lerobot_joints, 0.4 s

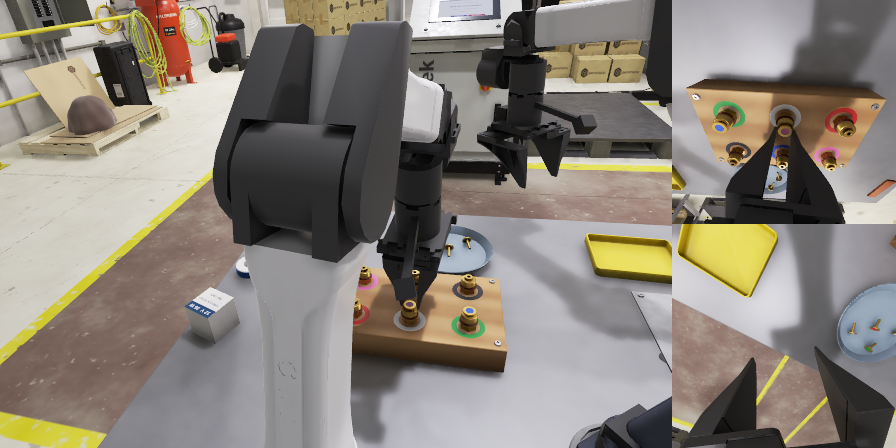R joints 2 29 70 85 91 0, 400 -294 119, -6 -2 -100, -4 100 -2, 75. L joints 48 13 99 59 91 1, 274 60 76, 10 -10 -99, 74 68 1, 19. Camera -110 317 467, 80 -33 -50, -42 -90 -8
{"right_j1.pos": 1.7, "right_j2.pos": 28.8, "right_j3.pos": 69.6, "right_j4.pos": 85.0, "right_j5.pos": 91.1, "right_j6.pos": -0.3, "right_grip.pos": 100, "left_j1.pos": 48.5, "left_j2.pos": 13.1, "left_j3.pos": 99.4, "left_j4.pos": 59.1, "left_j5.pos": 90.6, "left_j6.pos": 1.0, "left_grip.pos": 26}

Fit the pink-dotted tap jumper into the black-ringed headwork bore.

{"right_j1.pos": 1.7, "right_j2.pos": 28.8, "right_j3.pos": 69.6, "right_j4.pos": 85.0, "right_j5.pos": 91.1, "right_j6.pos": -0.3, "right_grip.pos": 100, "left_j1.pos": 48.5, "left_j2.pos": 13.1, "left_j3.pos": 99.4, "left_j4.pos": 59.1, "left_j5.pos": 90.9, "left_j6.pos": 1.0, "left_grip.pos": 17}
